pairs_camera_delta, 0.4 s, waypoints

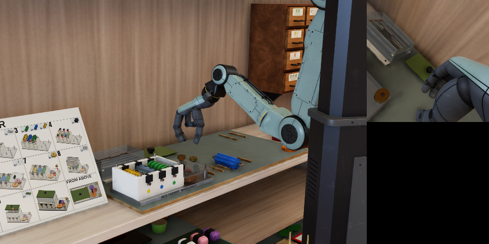R 21 56 1723, -1 97 23, -84 -14 52, 36, tips 20 29 149, 31 84 150, 8 84 150, -13 49 80. Base. Camera 579, 1 -97 -24

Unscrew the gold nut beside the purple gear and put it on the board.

position x=-9 y=+4 z=-27 rotation rx=-0.2 ry=+24.6 rz=+5.8 grip=+1 thumb thumb_x=+0 thumb_y=-1 thumb_z=+0 index index_x=+0 index_y=+0 index_z=+0 middle middle_x=+0 middle_y=+0 middle_z=+0 ring ring_x=+0 ring_y=+0 ring_z=-1 | base forward=+0 left=+0 turn_left=+0.0
